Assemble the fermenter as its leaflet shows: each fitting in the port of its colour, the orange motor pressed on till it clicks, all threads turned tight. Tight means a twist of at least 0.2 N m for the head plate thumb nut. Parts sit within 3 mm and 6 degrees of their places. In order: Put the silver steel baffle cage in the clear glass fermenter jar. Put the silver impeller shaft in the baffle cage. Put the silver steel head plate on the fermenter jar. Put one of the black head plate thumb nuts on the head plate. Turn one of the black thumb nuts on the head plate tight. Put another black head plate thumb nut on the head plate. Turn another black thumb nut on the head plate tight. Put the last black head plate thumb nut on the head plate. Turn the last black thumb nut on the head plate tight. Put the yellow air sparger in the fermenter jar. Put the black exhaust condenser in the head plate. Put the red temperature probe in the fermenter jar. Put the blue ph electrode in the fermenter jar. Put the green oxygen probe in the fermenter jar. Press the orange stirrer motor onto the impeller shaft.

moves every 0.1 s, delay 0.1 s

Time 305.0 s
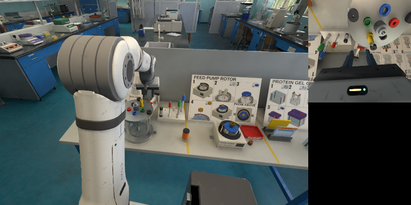C537 R497616413500593536400501496036e482527308 E420537

R528530515500492500500
R522525512500494499500
R516519510500495499500
R513518508500496500500
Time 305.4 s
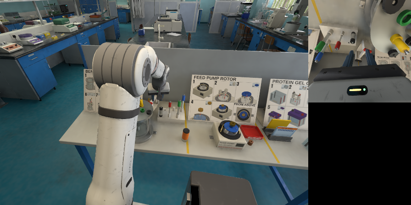C537 R507628419496594535401501485036e488533318 E420537

R513520507500497500500
R512524506500497500500
R509527505
R505526503
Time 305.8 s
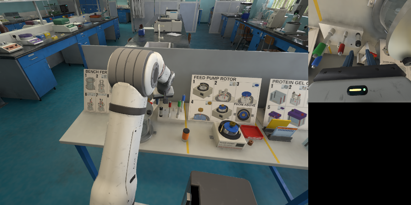C537 R512637422494594534402501480036e491537324 E420537

R502523501500499500500
R501518500
R500512500
R500506500
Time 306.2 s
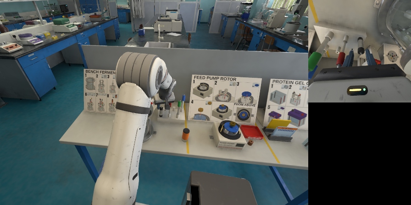C537 R513646422493594534402500479036e493540328 E420537

R500503500
hold
hold
hold
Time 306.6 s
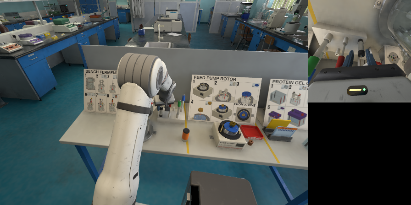C537 R513647422493594534402500479036e493540328 E420537

R497500500500501499494
R495500500500501499475
R496500500
hold
hold
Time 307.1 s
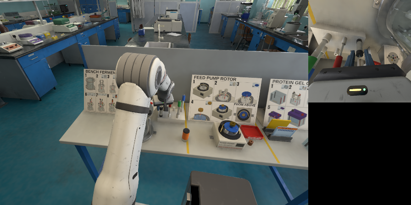C537 R512647422494594534402501480021e492540328 E420537

hold
hold
R500499500
R500491500
R499479500
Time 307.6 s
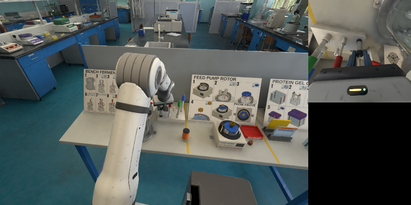C537 R512646422494594534402501480021e492540327 E420537

R496464498
R493454497
R487449494500502500500
R481448492500503501500
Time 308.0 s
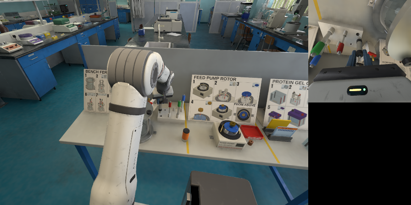C537 R509629421495594535402502481021e488534320 E420537

R478448492500503500500
R476449491500503500500
R473453489500504500500
R469456487500505500500
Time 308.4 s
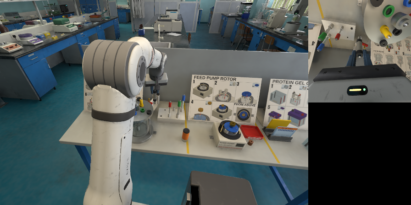C537 R499608417497594535401502486021e482527308 E420537

R464461486500505500500
R461467485500505501500
R462476485500505501500
R467485487500505500500
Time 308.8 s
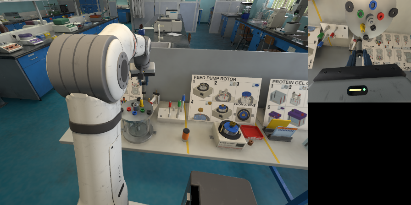C537 R484594411500593536400502494021e476523298 E420537

R472501489500504500500
R477515491500504500500
R484519494
R489516496
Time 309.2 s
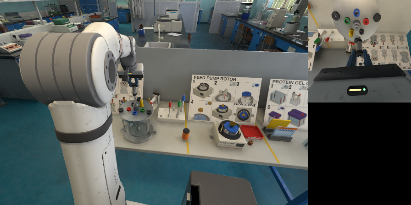C537 R474597407502593536400503500021e474522295 E420537

R495511497500501501500
R498506498
R500502500
R500501500
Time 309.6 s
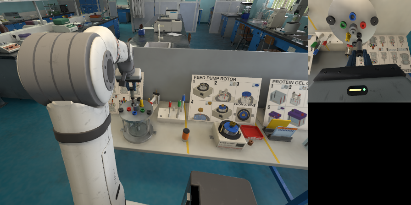C537 R473601407502593536400502500021e473522295 E420537

R500501500
hold
hold
R500504501499500499500
R499507501
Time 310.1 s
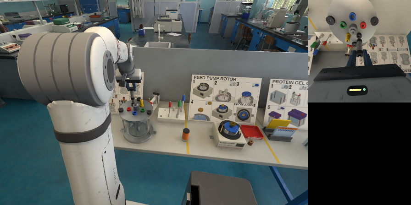C537 R473601407502593535400502500021e473523296 E420537

R499509501
R500509500
R501510500
R500511500
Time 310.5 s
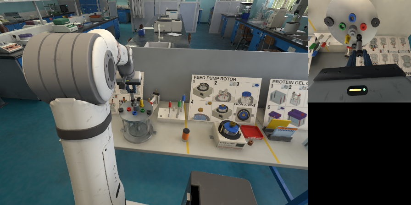C537 R472606407503594535400503500021e473523297 E420537

R500510500
R500507500
R500505500
R500504500
